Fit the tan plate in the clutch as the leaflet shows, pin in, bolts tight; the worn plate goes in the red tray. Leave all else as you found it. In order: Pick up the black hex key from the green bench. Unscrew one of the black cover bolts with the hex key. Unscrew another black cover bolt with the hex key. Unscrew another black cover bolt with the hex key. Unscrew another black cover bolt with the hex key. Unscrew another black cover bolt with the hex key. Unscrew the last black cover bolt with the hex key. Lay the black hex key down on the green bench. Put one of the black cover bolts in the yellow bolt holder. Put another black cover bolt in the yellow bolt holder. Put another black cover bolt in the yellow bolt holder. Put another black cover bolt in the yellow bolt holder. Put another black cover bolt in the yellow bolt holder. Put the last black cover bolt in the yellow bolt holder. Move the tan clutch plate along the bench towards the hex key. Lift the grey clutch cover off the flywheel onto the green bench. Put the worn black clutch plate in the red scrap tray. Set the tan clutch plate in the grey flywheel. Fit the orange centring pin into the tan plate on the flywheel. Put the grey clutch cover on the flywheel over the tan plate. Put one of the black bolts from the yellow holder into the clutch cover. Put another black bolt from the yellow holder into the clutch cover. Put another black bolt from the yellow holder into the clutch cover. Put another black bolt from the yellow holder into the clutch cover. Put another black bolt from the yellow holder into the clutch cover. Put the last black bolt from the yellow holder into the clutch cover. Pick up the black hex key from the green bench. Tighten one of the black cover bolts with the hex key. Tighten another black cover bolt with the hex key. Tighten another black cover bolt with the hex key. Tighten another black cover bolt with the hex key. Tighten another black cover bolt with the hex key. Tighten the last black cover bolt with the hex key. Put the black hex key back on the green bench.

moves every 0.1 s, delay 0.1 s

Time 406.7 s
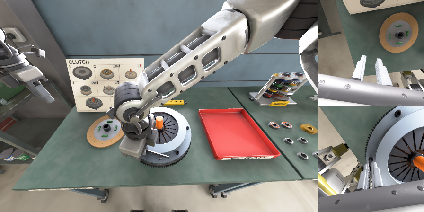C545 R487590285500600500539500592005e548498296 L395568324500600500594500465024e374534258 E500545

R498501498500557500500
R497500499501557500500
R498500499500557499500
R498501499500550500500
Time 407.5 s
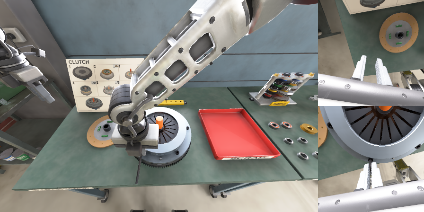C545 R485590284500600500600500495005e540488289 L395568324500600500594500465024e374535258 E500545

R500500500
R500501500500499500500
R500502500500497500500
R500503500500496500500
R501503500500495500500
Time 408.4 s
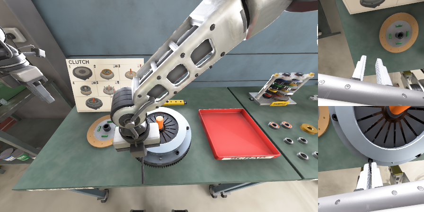C545 R486592284500600501595500532005e542493292 L395568324500600500594500465024e374535258 E500545

R502500502499441500500e512515510
R502500502500441500500
R501500503500441500500
R500500503499441500500
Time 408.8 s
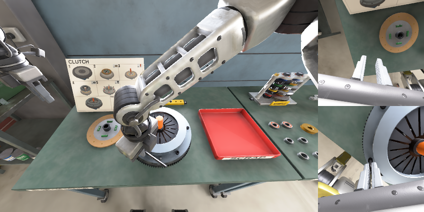C545 R487591285500600501535499594005e547499297 L395568324500600500594500465024e374534258 E500545

R500500503499441501500e508513507
R499500503500441501500
R498500503500441500500
R497500502500441500500
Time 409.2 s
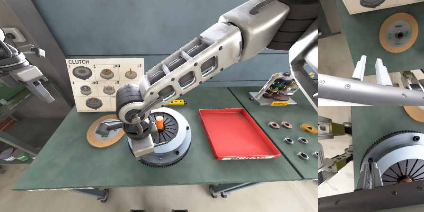C545 R487591286500600500449500586005e550505300 L395568324500600500594500465024e374534258 E500545

R497500502500442501500
R497500501499442501500e502509503
R496500500499441500500
R496500500500441500500
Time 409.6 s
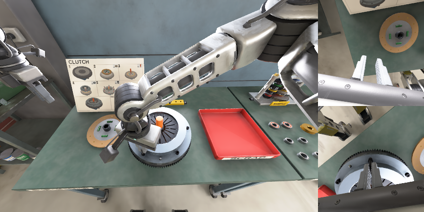C545 R486591287500600500401500515005e551510301 L395568324500600500594500465024e374534258 E500545

R496500499500441501500
R497500498500441501500e500507502
R497500498500441500500
R498499497500441500500
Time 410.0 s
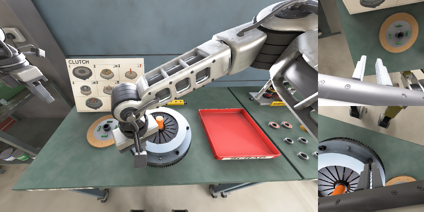C545 R485591286500600500419500441005e551513302 L395568324500600500594500465024e374534258 E500545

R498500497500448500500
R499500499500471501500
R499500500500491500500
hold
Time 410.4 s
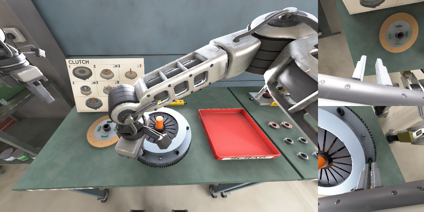C545 R484591286500600500476500403005e551516303 L395568324500600500594500465024e374535258 E500545

hold
R500498500500502501500
R500495500500504501500
R500493500
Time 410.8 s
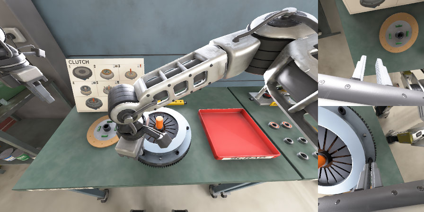C545 R484591286500600500476500403005e551516303 L395568324500600500594500465024e374535258 E500545

R500491500500502500500
R500485500500506500500e502488497
R500477501500513500500
R501466503500523500500
